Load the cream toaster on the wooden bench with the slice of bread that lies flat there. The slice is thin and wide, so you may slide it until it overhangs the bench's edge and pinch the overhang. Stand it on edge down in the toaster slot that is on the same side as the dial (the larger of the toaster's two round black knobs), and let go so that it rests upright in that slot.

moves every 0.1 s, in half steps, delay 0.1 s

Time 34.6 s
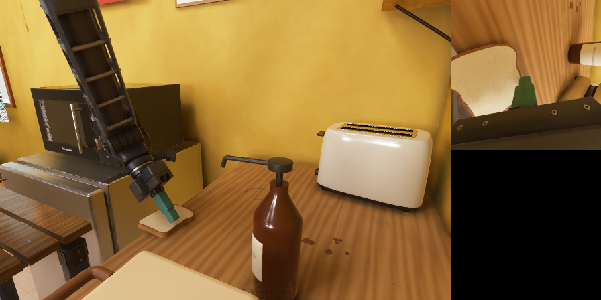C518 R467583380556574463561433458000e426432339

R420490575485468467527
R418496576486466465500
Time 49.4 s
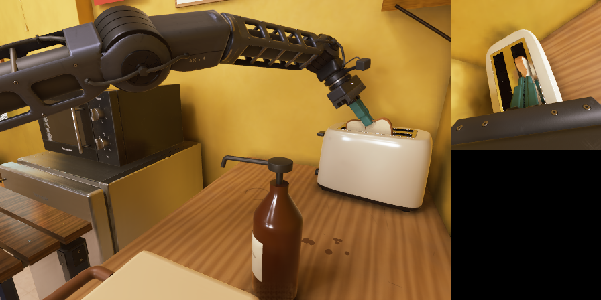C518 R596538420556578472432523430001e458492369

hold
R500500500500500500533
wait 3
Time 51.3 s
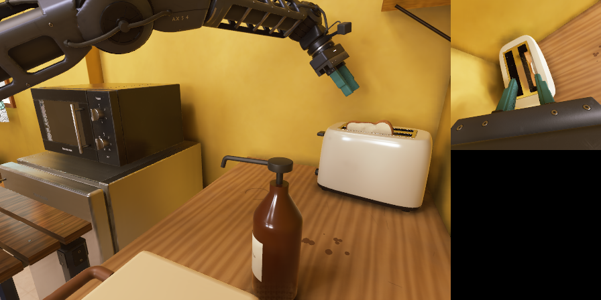C518 R585517426556578472432523430034e452475367

hold
hold
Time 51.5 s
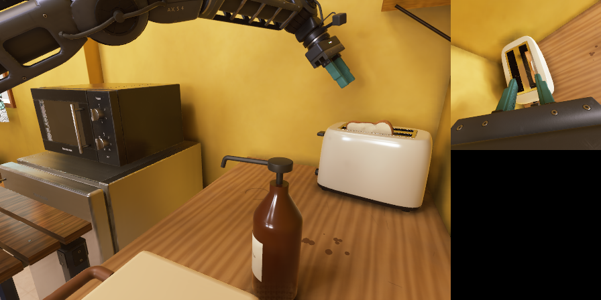C518 R581511428556578472432523430034e450472368

hold
hold
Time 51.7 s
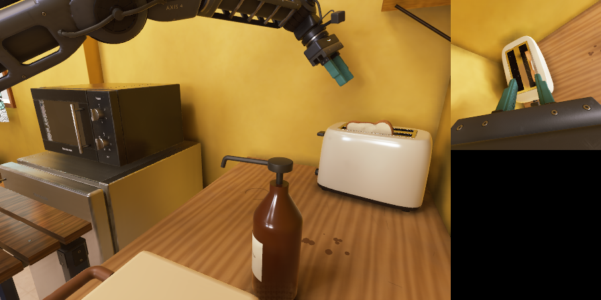C518 R581511428556578472432523430034e450472368

hold
hold
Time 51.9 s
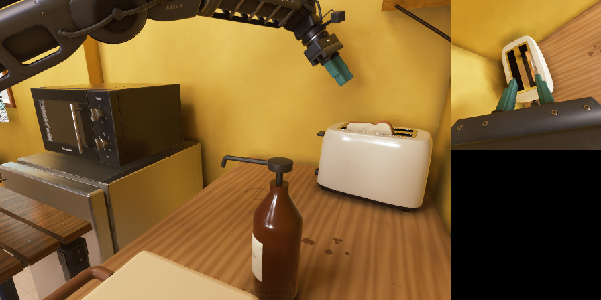C518 R581511428556578472432523430034e450472368

hold
hold
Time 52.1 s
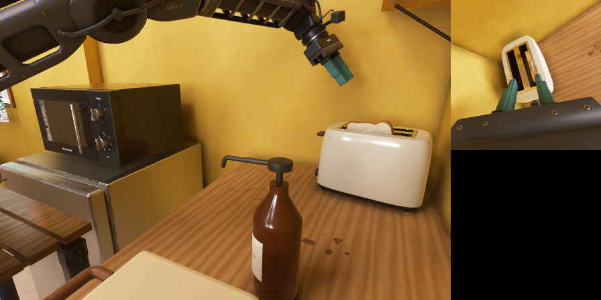C518 R581511428556578472432523430034e450472368

hold
hold
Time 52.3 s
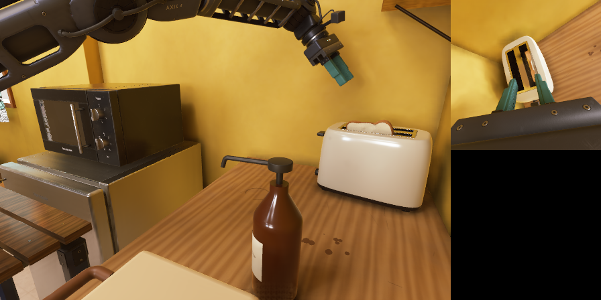C518 R581511428556578472432523430034e450472368

hold
hold
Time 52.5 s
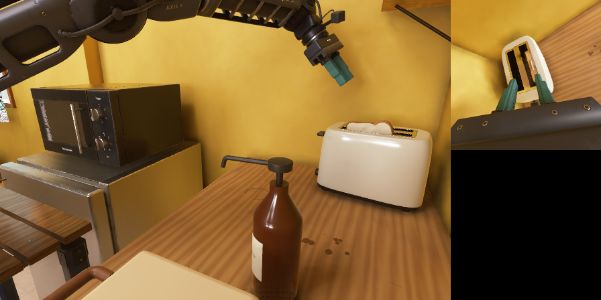C518 R581511428556578472432523430034e450472368

done
